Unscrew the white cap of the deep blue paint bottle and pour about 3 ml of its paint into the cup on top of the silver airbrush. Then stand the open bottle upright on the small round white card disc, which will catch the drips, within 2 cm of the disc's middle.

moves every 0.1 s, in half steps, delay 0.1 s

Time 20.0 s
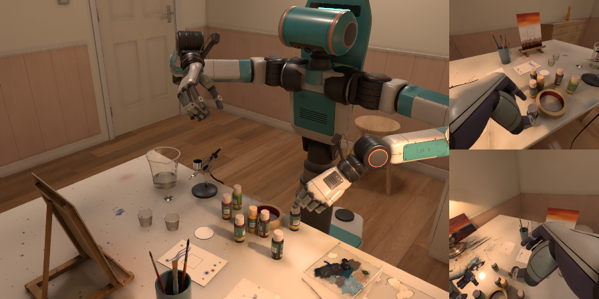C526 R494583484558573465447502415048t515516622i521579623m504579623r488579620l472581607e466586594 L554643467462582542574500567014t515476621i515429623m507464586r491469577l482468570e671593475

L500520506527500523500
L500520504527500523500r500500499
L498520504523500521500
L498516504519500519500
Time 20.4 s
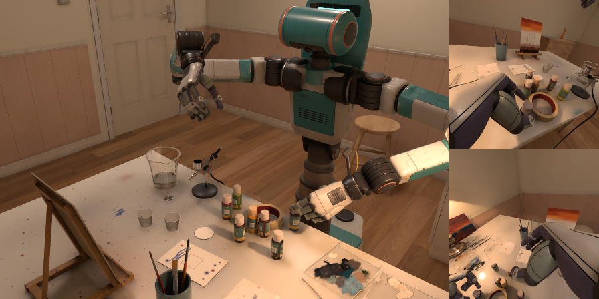C526 R494583484558573465447502415048t515516622i521579623m504579623r488579620l472581607e466586594 L553647468449564557574499567015t515476622i515428623m507463587r491469579l481467571e672596476

L498512504515500515500t500497500i500504500
L498508504510500510500t500496500i500505500
L500502504506500506500t500496500i500505499
Lt500496500i501506499
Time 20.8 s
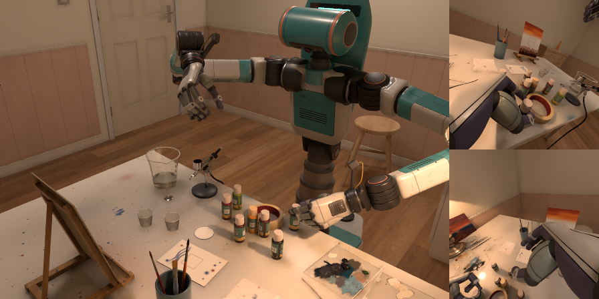C526 R494583484558573465447502415048t515516622i521579623m504579623r488579620l472581607e466586594 L552650469443552564574500567013t515475622i515430623m507463587r491469578l481467571e672599476

L500498500t500496500
Li500500501
Lt500499499i500497500m500501500l501500500
Lt500494498i500503499m500502497r500501497l501501498
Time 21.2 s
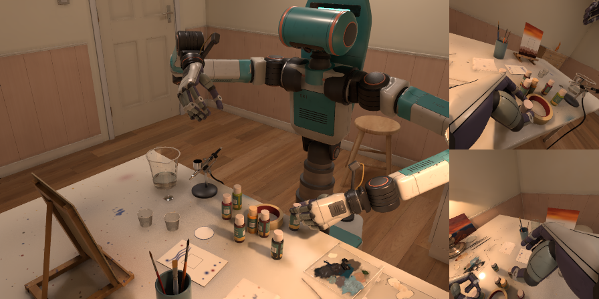C526 R494583484558573465447502415048t515516622i521579623m504579623r488579620l472581607e466586594 L552650469442550564574500567007t515471622i516435622m507463587r491469578l481467571e672600476

Lt501494498m500502496r500501496l502501496
L500498502t501492498i501508499m500502496r500501496
Lm500502496r500501496l502501496
Lt500493498m500502496r500501496l501501496
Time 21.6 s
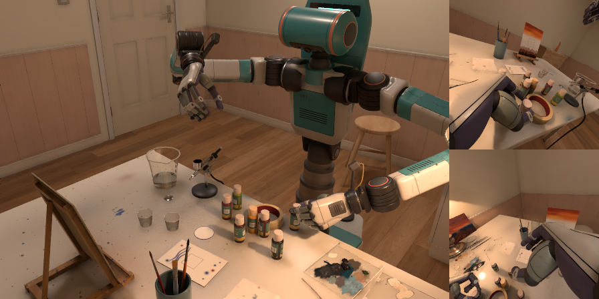C526 R494583484558573465447502415048t515516622i521579623m504579623r488579620l472581607e466586594 L552650469442550564574500567004t515469621i515434622m507465584r491470576l483468567e672600476

Lt500492498i501508498m500502496r500501496
Lt501491498i501509499m500501496r500501496l501501496
Lt501490497m500501496r500501496l501500496
Lm500501496r500501496
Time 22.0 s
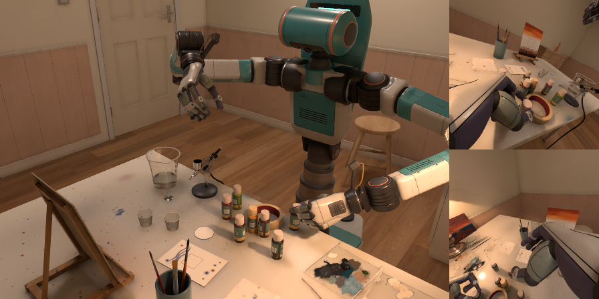C526 R494583484558573465447502415048t515516622i521579623m504579623r488579620l472581607e466586594 L552650469442550564574500567002t515468621i516435623m507467579r492471572l483470563e672600476

L502496500t501490497i501510498m500501496r500501496l501500497
R502500500498500498500 L502490500i501510498m500501496r500501496l500500498
R504504496496498496500 L500480502t501489497r500500496
R506506494496498494500 L500464502500504500500i502511498m500500497l500499499
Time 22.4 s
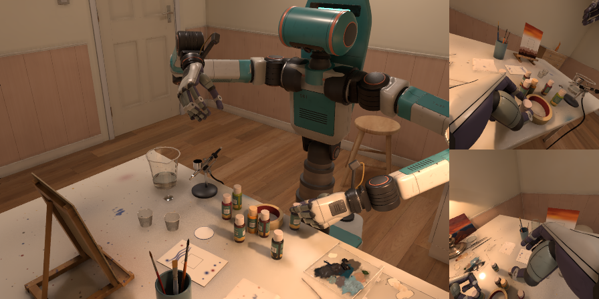C526 R494583484559573465447502415048t515516622i521579623m504579623r488579620l472581607e466587594 L552649469442550564574500567001t515468621i515435623m507468574r492472568l484470558e672599476

R508506494494498490500 L500446500500508500500t502488497
R510508492493498488500 L498428498500512500500m500499498r500499497
R510512490491498486500 L492416500500516500500t502487496i501511498m500499498
R515514487491496484500 L482412497500520500500t502485495i501512498
